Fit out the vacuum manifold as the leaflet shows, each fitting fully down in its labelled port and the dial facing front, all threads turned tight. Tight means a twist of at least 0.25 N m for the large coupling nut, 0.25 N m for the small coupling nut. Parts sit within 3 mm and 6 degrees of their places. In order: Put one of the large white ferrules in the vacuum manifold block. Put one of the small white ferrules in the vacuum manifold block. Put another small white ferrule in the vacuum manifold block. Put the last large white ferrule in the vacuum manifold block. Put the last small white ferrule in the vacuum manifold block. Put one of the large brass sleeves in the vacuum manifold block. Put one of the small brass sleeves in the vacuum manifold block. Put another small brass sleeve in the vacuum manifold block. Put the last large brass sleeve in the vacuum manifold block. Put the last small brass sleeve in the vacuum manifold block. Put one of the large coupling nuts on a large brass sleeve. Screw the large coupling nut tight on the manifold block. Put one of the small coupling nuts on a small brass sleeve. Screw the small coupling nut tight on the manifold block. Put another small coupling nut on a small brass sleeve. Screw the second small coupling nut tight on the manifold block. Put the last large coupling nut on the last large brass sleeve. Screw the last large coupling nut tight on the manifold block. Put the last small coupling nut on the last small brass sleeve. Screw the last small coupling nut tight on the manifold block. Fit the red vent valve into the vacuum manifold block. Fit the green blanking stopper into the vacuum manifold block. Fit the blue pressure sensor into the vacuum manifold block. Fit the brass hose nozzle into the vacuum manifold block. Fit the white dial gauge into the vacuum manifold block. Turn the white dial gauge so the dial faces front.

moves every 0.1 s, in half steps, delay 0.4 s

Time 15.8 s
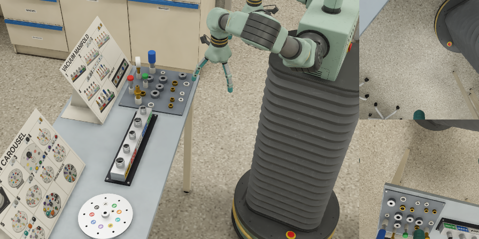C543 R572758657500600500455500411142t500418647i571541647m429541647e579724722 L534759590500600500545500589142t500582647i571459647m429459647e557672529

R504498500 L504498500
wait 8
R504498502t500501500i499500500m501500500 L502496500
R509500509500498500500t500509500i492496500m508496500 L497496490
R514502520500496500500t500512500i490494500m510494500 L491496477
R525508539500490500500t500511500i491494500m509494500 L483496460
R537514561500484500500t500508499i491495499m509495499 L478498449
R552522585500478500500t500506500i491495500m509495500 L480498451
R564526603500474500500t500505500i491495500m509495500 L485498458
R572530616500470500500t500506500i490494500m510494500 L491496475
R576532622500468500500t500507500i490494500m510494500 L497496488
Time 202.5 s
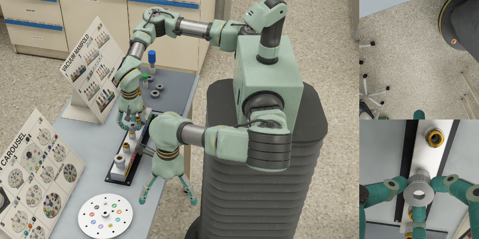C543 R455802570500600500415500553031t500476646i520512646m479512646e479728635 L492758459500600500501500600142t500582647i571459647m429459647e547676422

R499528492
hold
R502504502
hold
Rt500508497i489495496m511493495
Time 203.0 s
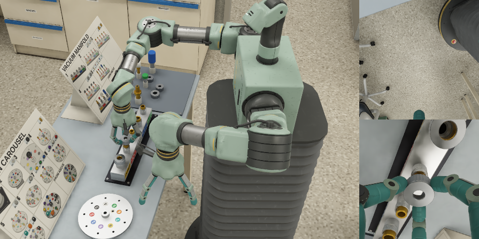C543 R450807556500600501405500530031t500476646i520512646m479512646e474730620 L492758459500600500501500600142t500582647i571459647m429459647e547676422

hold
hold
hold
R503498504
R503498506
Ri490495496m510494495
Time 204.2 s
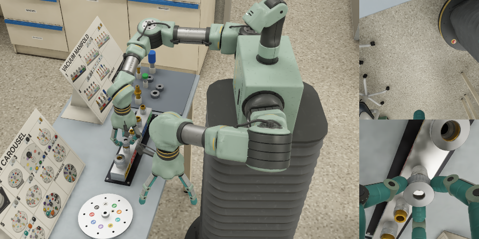C543 R450808557500600500405500530031t500476646i520512646m479512646e474731620 L492758459500600500501500600142t500582647i571459647m429459647e547676422

R501516504
R501514504
R502510502
R504506502
R504504502
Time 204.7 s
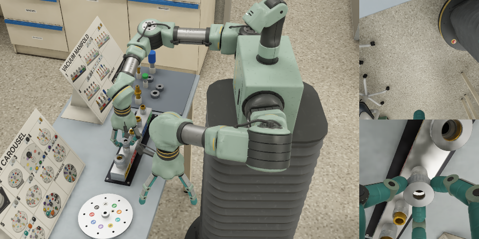C543 R449810557500600500405500530031t500476646i520512646m479512646e474732620 L492758459500600500501500600142t500582647i571459647m429459647e547676422

Rt500509497i489493495m510495496
hold
hold
R501500504498546500500
R502500502498590500500m509495497
R502500502498628500500
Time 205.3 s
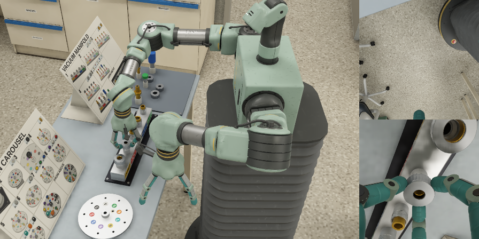C543 R449812557500600500405500530031t500476646i521512646m480511645e474734620 L492758459500600500501500600142t500582647i571459647m429459647e547676422

R502500502500642500500
R502500502500648500500e505538505
R502500502500650500500t500508497i489495496m507495497
R502500502500652500500i490496496
R501500504500652500500
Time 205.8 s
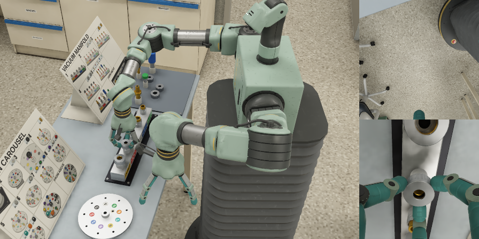C543 R449812557500600500427500569031t500476646i521511646m481512645e475736621 L492758459500600500501500600142t500582647i571459647m429459647e547676422

R501500504500652500500e508544501
R501500504500652502500
R500500504500652502500
R500500504500652500500
R500500504500654500500e511548493
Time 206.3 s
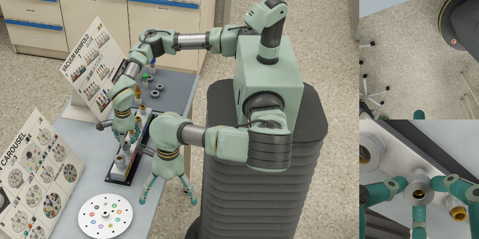C543 R450812557500600500520500598031t500475646i521512646m480511645e476743622 L492758459500600500501500600142t500582647i571459647m429459647e547676422

R501500504500654500500e509542491
R501500504500652500500e507528495
R501500504500652500500t500508497i491494496m509494497e503514494
R501500504500652500500e501508494
R501500504500652500500e501508494
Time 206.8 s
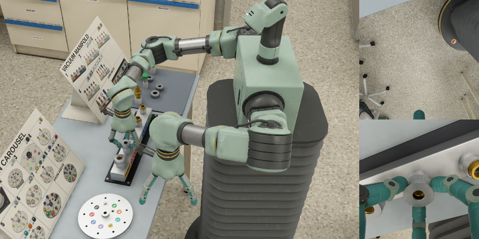C543 R449812557500600499590500544031t500476646i520512646m479512646e478751622 L492758459500600500501500600142t500582647i571459647m429459647e547676422

R501500504500652500500e501506494
R501500504500652500500e500504496
R501500504500652500500e499500494
R501500504500652500500e499502494
R501500504500652500500e500504496
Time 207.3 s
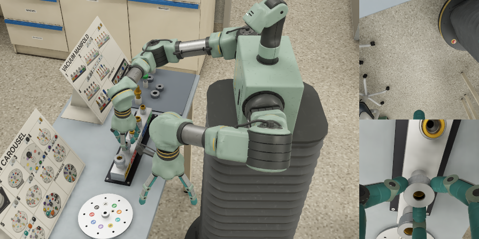C543 R449812557500600499578500438031t500477646i520512646m479512646e478755622 L492758459500600500501500600142t500582647i571459647m429459647e547676422

R501500504500644500500t500506498i491495497m508493497
R501500504500608500500
Rm507493497
Rt500505498i491495496m506494497
Ri491496496
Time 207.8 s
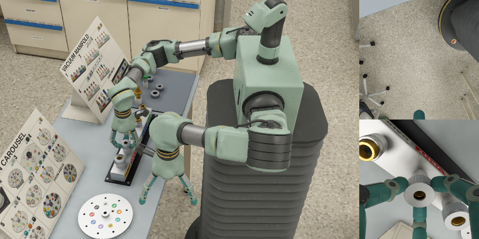C543 R449812557499600500498500400031t500477646i521512646m480513646e479755622 L492758459500600500501500600142t500582647i571459647m429459647e547676422

Ri492496497m505494498
hold
Rt500504498i493497497m504495498
R502498502t500501499i498499499m502499499
R504498502500492500500t500499500i501500500m500501500
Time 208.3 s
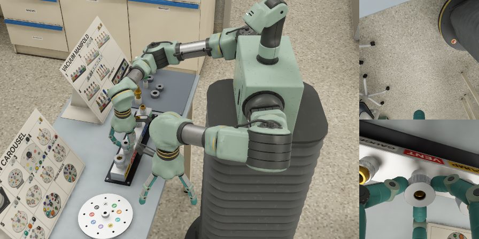C543 R449812557499600500453500412031t500477646i521512646m480513646e479757621 L492758459500600500501500600142t500582647i571459647m429459647e547676422

R504496502500456500500t500498500i502501500m498501500
R504496502500414500500t500497500i503501500m497502500
R502496500500380500500t500497500i502501500
R502496500500364500500
R502496500500358500500i501501500m499501500
R502496502500356500500t500499501m498500500
R502496502500356500500t500498501
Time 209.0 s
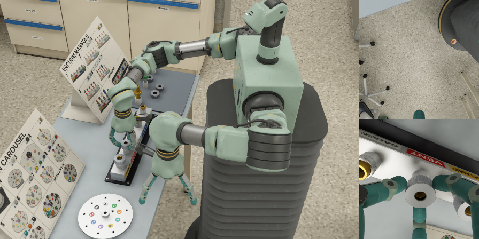C543 R449813557500600500470500405037t500474645i524514646m477514646e479755622 L492758459500600500501500600142t500582647i571459647m429459647e547676422

R502498502500356500500i501500500
R504498502500356500500
R502498502500356500500
R504496502500356500500
R502496502500356500500
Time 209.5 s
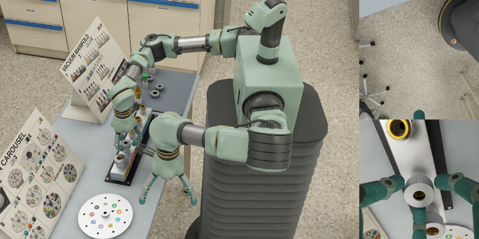C543 R449812557500600500560500420041t500471646i525515646m475515646e477747622 L492758459500600500501500600142t500582647i571459647m429459647e547676422

R502496502500356500500
R502498502500354500500
R502498502500354500500
R502498502500356500500
R504496502500356500500
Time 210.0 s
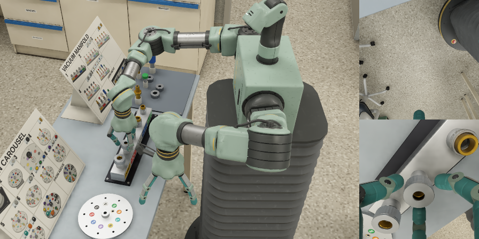C543 R449812557500600500600500506043t500471646i526515646m475515646e475739621 L492758459500600500501500600142t500582647i571459647m429459647e547676422

R504496502500356500500
R504496502500354500500
R502498502500356500500
R502498502500356500500
R502498502500356500500
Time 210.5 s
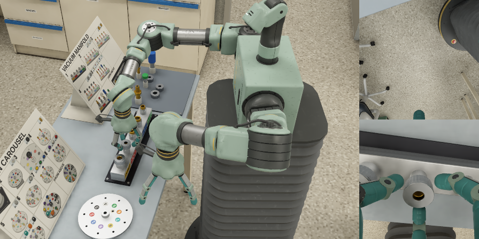C543 R449813557500600500550500587043t500471646i526515646m475515646e474733620 L492758459500600500501500600142t500582647i571459647m429459647e547676422

R502496502500354500500
R504498502500354500500
R502496502500356500500
R502498502500356500500t500504500i497498500m503498500
R502496502500356500500t500505500i496498500m504498500
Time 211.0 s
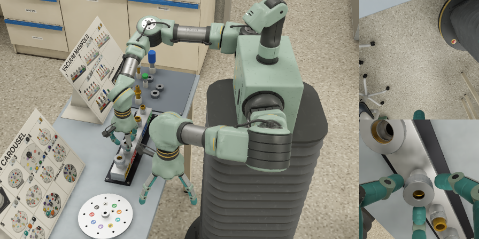C543 R449812557500600500455500590043t500471646i526515646m475515646e474727618 L492758459500600500501500600142t500582647i571459647m429459647e547676422

R502496500500362500500t500505500m504498500
R504498502500400500500t500505500i496498500m504498500
R502498502500450500500t500501500i498499500m501499500
R502498502500522500500t500508497i490494496m510494496
R502498502500584500500t500516492i480488489m520489489e500518504
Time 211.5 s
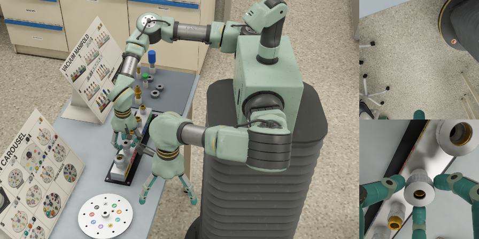C543 R449812557500600500401500512038t500474646i524513646m477514646e474723616 L492758459500600500501500600142t500582647i571459647m429459647e547676422

R502498502500624500500t500519490i476486486m524487486
R502496502500644500500t500518492i477488488m521488488
R502496502500650500500i477488488m521488488
R502496502500652500500t500519491i475488486m522486487
R502496502500652502500
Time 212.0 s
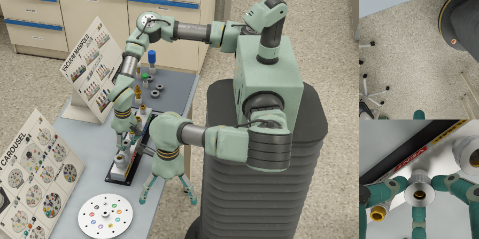C543 R450813557500600500401500487032t500476646i522512646m480512646e474722616 L492758459500600500501500600142t500582647i571459647m429459647e547676422

R502496502500654502500
R502496502500654502500
R502496502500654500500
R501496504500654500500
R501496504500654500500e503538508
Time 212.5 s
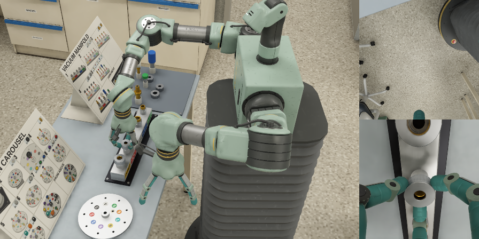C543 R450813557500600500436500577030t500477646i522511646m481512645e474727618 L492758459500600500501500600142t500582647i571459647m429459647e547676422

R501496504500652500500
R501496504500652500500
R501496504500654500500i475489487m521486488
R501496504500654500500
R503496504500654500500
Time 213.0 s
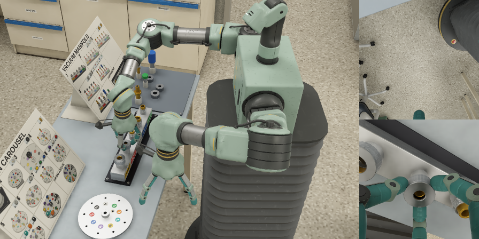C543 R450813557500600500534500594030t500477646i521511646m481512645e474732619 L492758459500600500501500600142t500582647i571459647m429459647e547676422

R503496504500654500500
R504496502500652500500
R504496502500652500500t500518491i477489487
R504496502500652500500
R504496502500654500500
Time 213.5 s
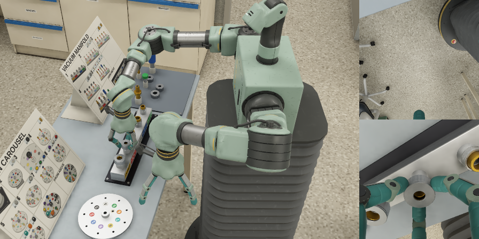C543 R449813557500600500598500518030t500477646i521512646m480512646e475739621 L492758459500600500501500600142t500582647i571459647m429459647e547676422

R504496502500654500500
R504496502500654500500
R504496502500652500500
R504496502500652500500
R504496502500652500500t500518492i476488487m523486487
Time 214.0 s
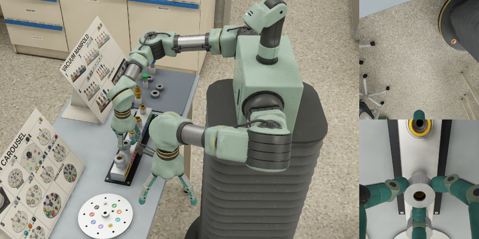C543 R449813557500600500566500425030t500477646i521512646m480512646e476746622 L492758459500600500501500600142t500582647i571459647m429459647e547676422

R502496502500646500500
R502496502500608500500
hold
hold
Rt500517492i476489487m521486487
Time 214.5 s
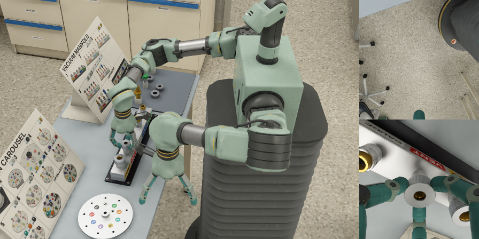C543 R449813557500600500478500402030t500477646i521512646m480512646e478754622 L492758459500600500501500600142t500582647i571459647m429459647e547676422

hold
hold
Rt500513494i482491491m516489491
R502496502500492500500t500505499i494497498m506496498
R502496502500452500500t500499500i501500500m499500500
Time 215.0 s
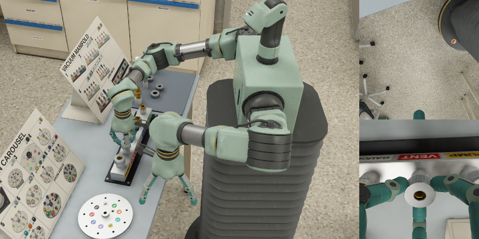C543 R449813557500600500429500430030t500477646i521512646m480512646e479758621 L492758459500600500501500600142t500582647i571459647m429459647e547676422

R504496502500408500500t500498500i501501500m498501500
R504498502500374500500t500497500i502501500m498502500
R504498502500358500500i502501500m498502500
R502498502500352500500t500498500
R502496502500348500500m499501500
R502496502500348500500t500498500m499501500e490464497
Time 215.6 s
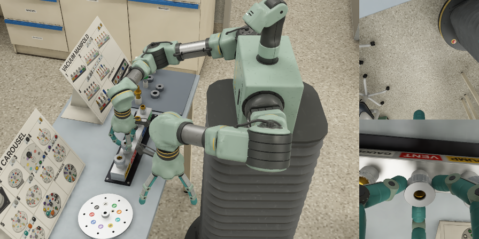C543 R449813557500600500444500417035t500475646i523513646m478512646e479756621 L492758459500600500501500600142t500582647i571459647m429459647e547676422

R504496502500348500500i501501500m498501500
R504498502500348500500
R504498502500348500500t500499500
R502498502500348500500
R502496500500348500500
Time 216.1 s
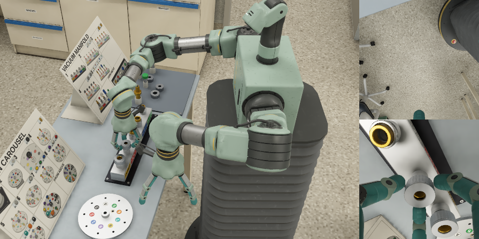C543 R449813557500600500539500408040t500472646i525514646m476514646e477748622 L492758459500600500501500600142t500582647i571459647m429459647e547676422

R502496502500348500500
R502496502500348500500
R502498502500348500500
R502498502500348500500
R502498502500348500500
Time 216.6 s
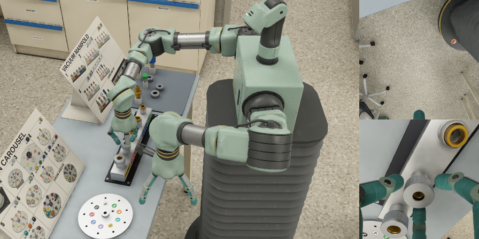C543 R449813557500600500599500487043t500471646i526515646m474515646e475741621 L492758459500600500501500600142t500582647i571459647m429459647e547676422

R502496502500348500500
R502496502500348500500
R504496502500346500500
R504498502500346500500
R504498502500348500500
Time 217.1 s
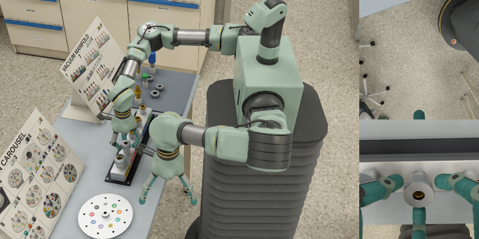C543 R449813557500600500570500572043t500470646i526515646m474515646e474734620 L492758459500600500501500600142t500582647i571459647m429459647e547676422

R502498502500348500500
R502498502500348500500
R502496502500348500500
R502496502500348500500t500504500i497498500m503498500
R504496502500348500500i496498500m504498500
